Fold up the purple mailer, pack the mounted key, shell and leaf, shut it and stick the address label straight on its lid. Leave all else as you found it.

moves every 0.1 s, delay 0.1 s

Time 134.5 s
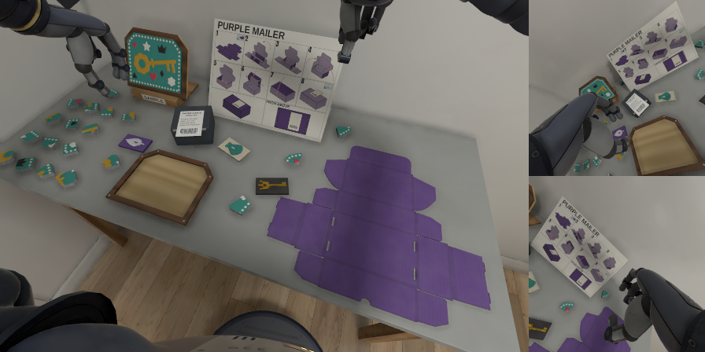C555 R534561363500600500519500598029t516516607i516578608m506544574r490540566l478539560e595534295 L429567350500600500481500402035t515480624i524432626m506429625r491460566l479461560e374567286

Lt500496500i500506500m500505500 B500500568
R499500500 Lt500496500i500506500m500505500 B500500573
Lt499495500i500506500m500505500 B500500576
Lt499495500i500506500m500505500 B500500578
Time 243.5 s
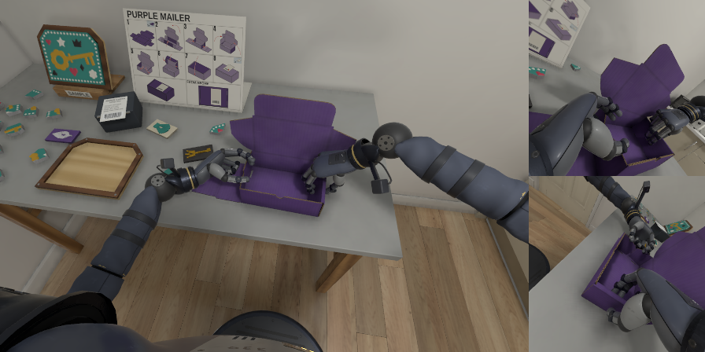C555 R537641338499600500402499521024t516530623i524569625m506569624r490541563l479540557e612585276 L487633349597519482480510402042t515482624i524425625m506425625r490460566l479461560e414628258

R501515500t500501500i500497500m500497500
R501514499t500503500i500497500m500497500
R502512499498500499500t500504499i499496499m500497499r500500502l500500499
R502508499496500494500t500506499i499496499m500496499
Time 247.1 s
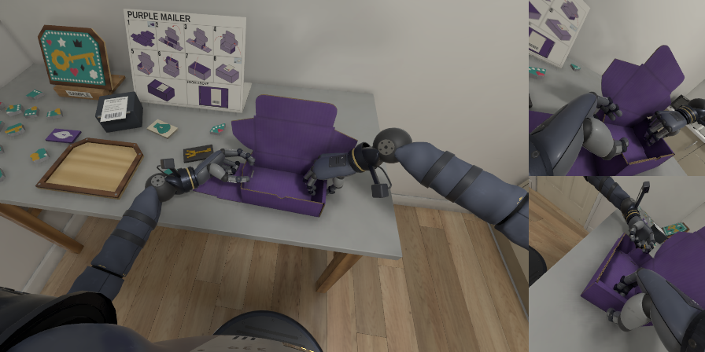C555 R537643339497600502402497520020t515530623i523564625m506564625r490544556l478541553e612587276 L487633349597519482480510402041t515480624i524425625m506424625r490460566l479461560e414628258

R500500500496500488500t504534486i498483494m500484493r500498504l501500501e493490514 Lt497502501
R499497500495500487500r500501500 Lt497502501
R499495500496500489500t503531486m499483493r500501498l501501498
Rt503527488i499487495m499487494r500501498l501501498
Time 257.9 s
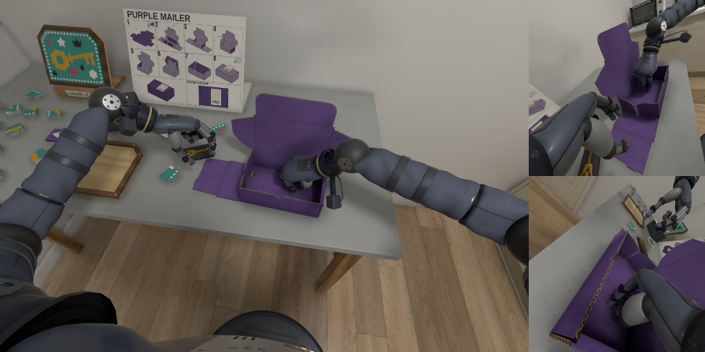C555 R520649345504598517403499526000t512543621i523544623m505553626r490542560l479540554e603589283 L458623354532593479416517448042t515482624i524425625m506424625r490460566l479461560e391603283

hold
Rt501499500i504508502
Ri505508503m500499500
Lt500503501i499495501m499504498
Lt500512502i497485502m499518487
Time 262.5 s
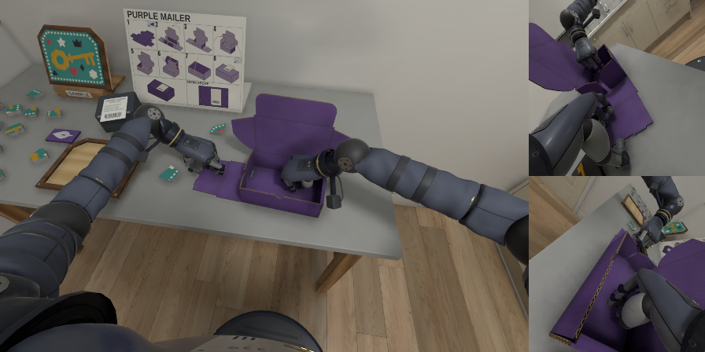C555 R520649345504598517403499526000t512541620i523543623m506551625r490542560l479540554e603589283 L457652359515599497404515522031t516485607i516423607m506456574r490460566l478461560e406607295

L505502499499501498500
Ri505509503 L503497500498501493500
L502492500497500488500t500498499
Ri505510503 L502488500496500485500t500497499
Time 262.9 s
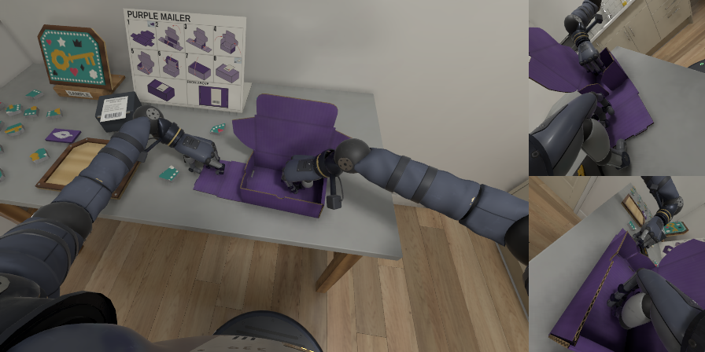C555 R520649344504598517403499526000t512541620i523543623m506551625r490542560l479540554e603589283 L458651359521598495405521522031t516486608i516423607m506456574r490460566l478461560e406607296

L503488500496500483500
L504489500496500483500
L504489500496501483500
Rt501500500 L506487500496501485500t499496499
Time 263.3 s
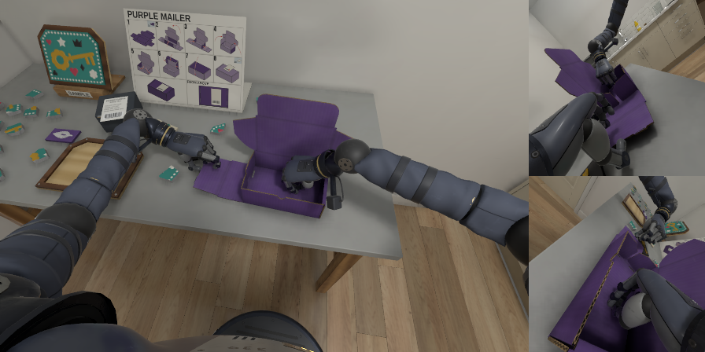C555 R521649344504598517403500526000t512541620i523543622m506551625r490542560l479540554e603589283 L458646359544589490413545520030t516485607i516423607m506456574r490460566l478461560e408608296

L508484499496500487500t499497499
L512484498497500490500
L515486497498500493500
L518488497499500496500e501503498
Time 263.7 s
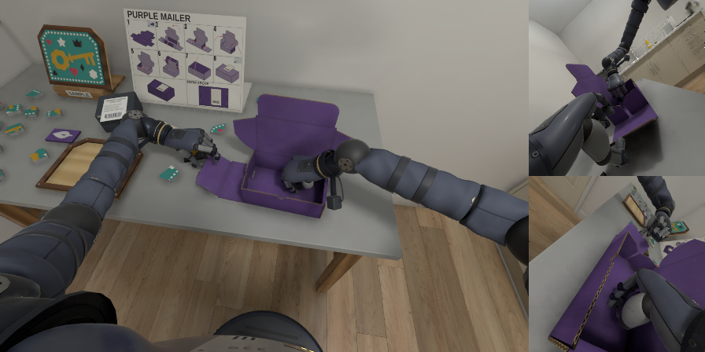C555 R521649344504598517403500526000t512541620i523543622m506551624r490542560l479540554e603589283 L462638358558580487422559518028t516482606i516423607m506456574r490460566l478461560e410609296

Ri506511504 L518491497
Rt500499500 L511494499t500501500
L504498500500500501500
L499501501502500509500
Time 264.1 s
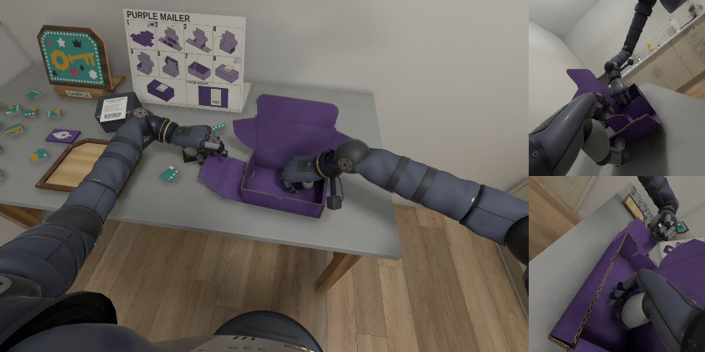C555 R521649344504598517403500526000t512541620i523543622m506551624r490542560l479540554e603589283 L467635357559579486423561518028t516482606i516423607m506456574r490460566l478461560e410610295

L496504502504500516500t500501500
L489509504503500512500
L484515505501500506500t500501500
L485520505501500508500
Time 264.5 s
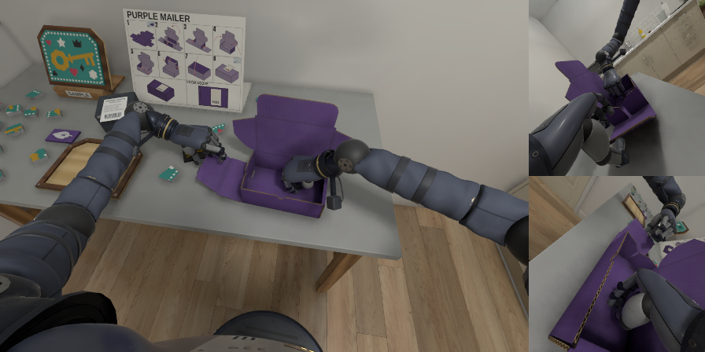C555 R520649344504598517403500526000t512541620i523543622m506551624r490542560l479540554e603589283 L463638358546588489414547520029t516483607i516423607m506456574r490460566l478461560e407608295

L488522504503500513500t500501500
L487520504505500519500
Rt501500501 L485516504505500522500
L489508504503500515500
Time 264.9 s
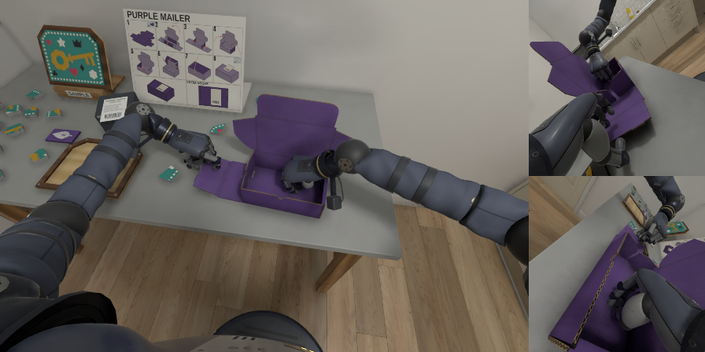C555 R521649344504598517403500526000t512541620i523543622m506551624r490542560l479540554e603589283 L456647359524597494406525522029t516484607i516423607m506456574r490460566l478461560e405606296

hold
L500501501501500501500
hold
hold
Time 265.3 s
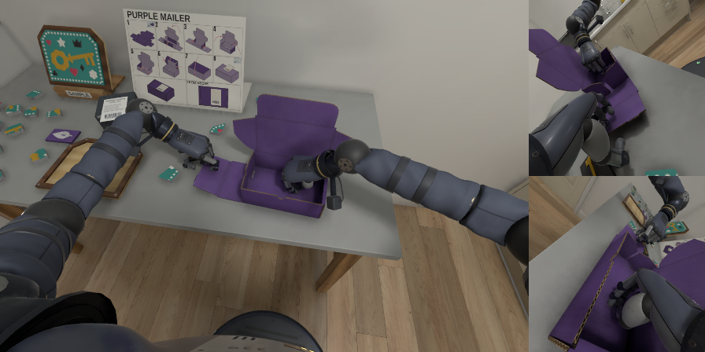C555 R521649344504598517403500526000t512541621i523543622m506551624r490542560l479540554e603589283 L454648360515599497404516523029t516484607i516423607m506456574r490460566l478461560e403605296

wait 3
L500501501
hold
hold
L504503500499500499500
L509504498499500498500
L513504497498500493500
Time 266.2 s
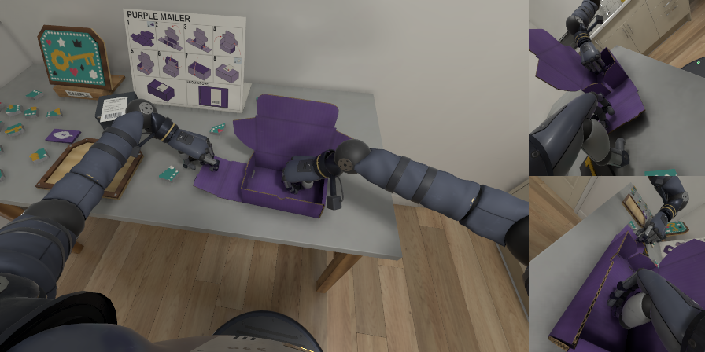C555 R521649344504598517403500526000t512541621i523543622m506551624r490542560l479540554e603589283 L455649360516599496404517522029t516484607i516423607m506456574r490460566l478461560e404606296

L515503497497500488500
L513501498496500485500
L511498499496499483500
L509497499496498482500
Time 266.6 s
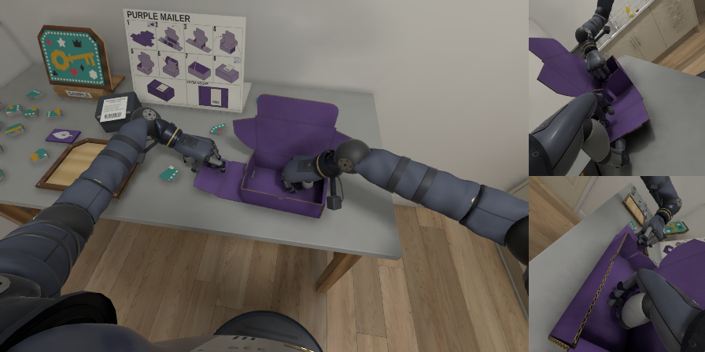C555 R521649344504598517403500526000t512541621i523543622m506551624r490542560l479540554e603589283 L460649358531595492408532522029t516484607i516423607m506456574r490460566l478461560e407608295

L509498499496498482500
L510498499496499483500
L510495499496499484500
L508484499498499490500
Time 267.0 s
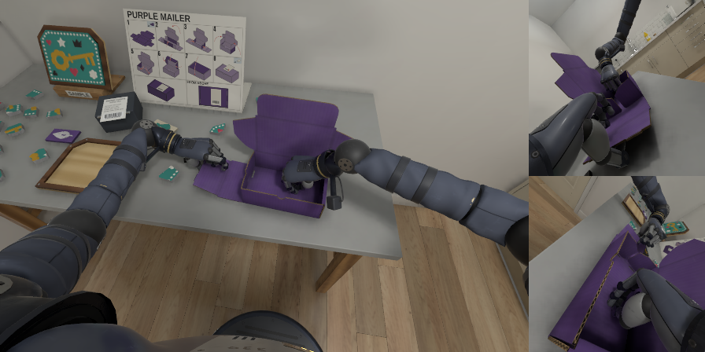C555 R521649344504598517403500526000t512541621i523543622m506551624r490542560l479540554e603589283 L465647357556582489420557517030t516484607i516423607m506456574r490460566l478461560e412612294

L507472500e492499497
L511467499500500503500
L516468497500500506500
L521471496501500507500
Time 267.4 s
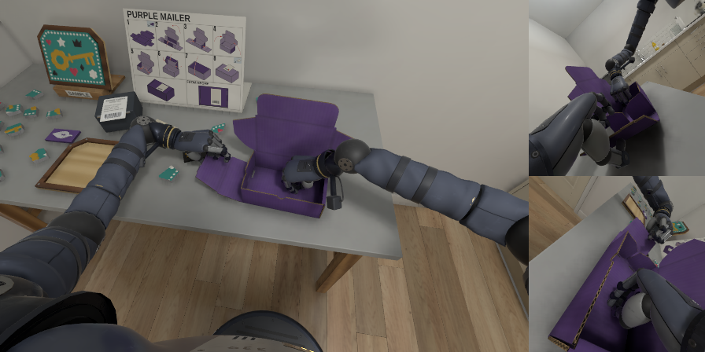C555 R521649344504598517403500526000t512541621i523543622m506551624r490542560l479540554e603589283 L470636356562578488424563515030t516484607i516423607m506456574r490460566l478461560e410612293

L526475495502500508500
L531480494502500508500t500499500
L533484493501500508500
L535489493501500507500
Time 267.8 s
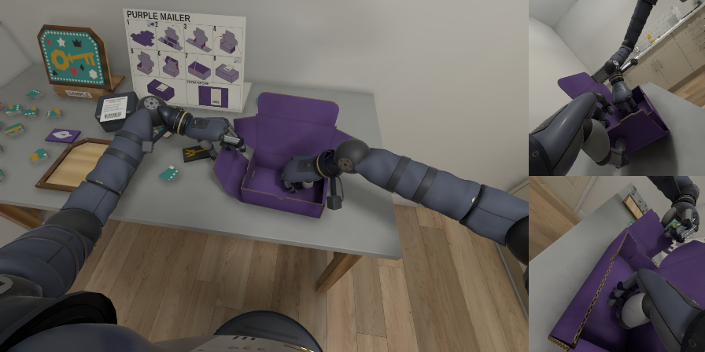C555 R521649344504598517403500526000t512541621i523543622m506551624r490542560l479540554e603589283 L480625354552585490417553517030t516484607i516423607m506456574r490460566l478461560e410611294

L534493493501500505500
L521498496
L504501500
L479505506499500496500t500498499
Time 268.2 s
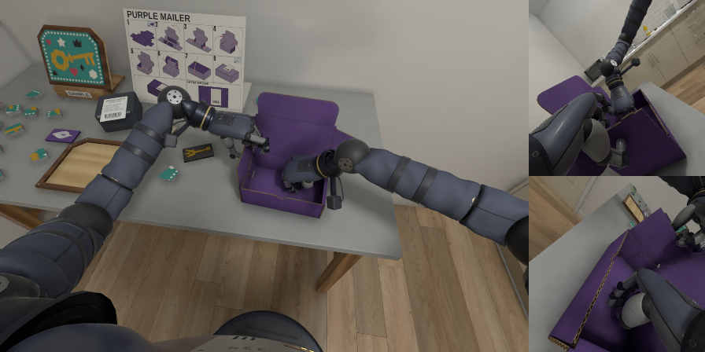C555 R520649344504598517403500526000t512541621i524543622m506551624r490542560l479540554e603589283 L492622351544589491413545518031t516485608i516423607m506456574r490459567l478461560e414610297

L460512511498500492500r500501499
L454522512497499490500t500498499
L456525512497500490500t500499499r499501499
L462511511499500493500t500501500
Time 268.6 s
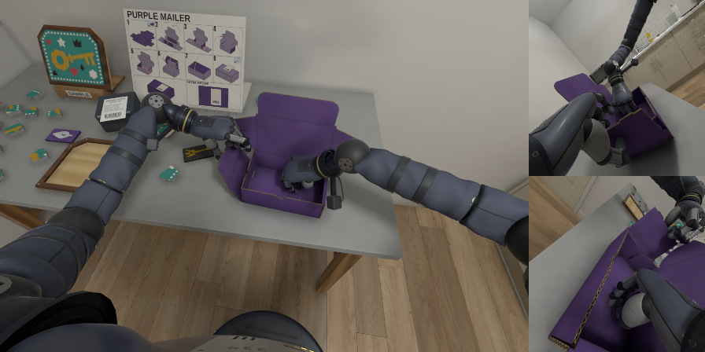C555 R521649344504598517403500526000t512541621i523543622m506551624r490542560l479540554e603589283 L479626354553584489417554516029t516483607i516423607m506456574r490460566l478461560e410611294

L469492509r500499500
Rt501500500 L480477506r500499500
L491472503
L497481502
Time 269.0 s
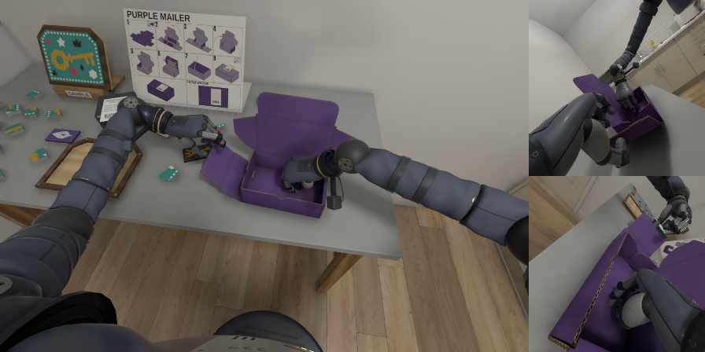C555 R521649344504598517403500526000t512541621i524543622m506551624r490542560l479540554e603589283 L465622357558581489421559516029t516484607i516423607m506456574r490460566l478461560e405607295

hold
hold
hold
Ri505510505 Lt500500501i500499502m500500501
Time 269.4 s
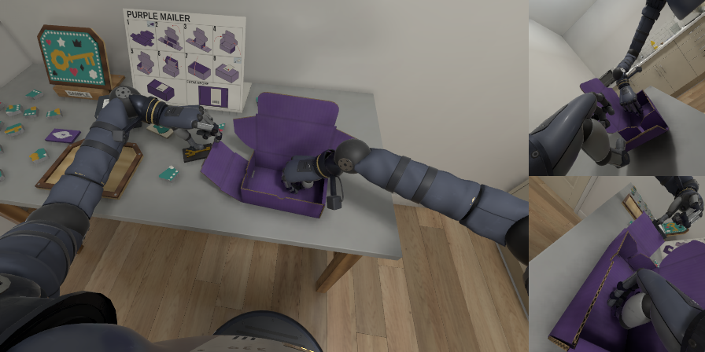C555 R521649344504598517403500526000t512541620i523543622m506551624r490542560l479540554e603589283 L465619357558581489421559516029t516484607i516423607m506456574r490460566l478461560e405607295

Lt501504508i500493510m500499511
Lt502513515i502482516m499486534
Lt499523515i504476514m499463547
Lt498523509i506481507m500443538
